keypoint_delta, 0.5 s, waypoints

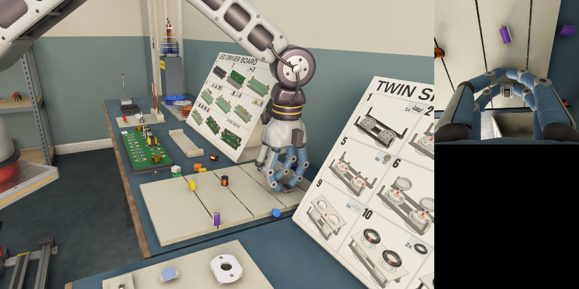R 141 312 570, 0 100 3, 92 -1 39, 2, tips 19 -12 144, 18 6 143, -18 18 147, -18 -17 147. Base. Camera 339, 0 37 93, 100 0 0

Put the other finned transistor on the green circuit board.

R501471489505498526498497521t500500500i500499500m500489497r500511497
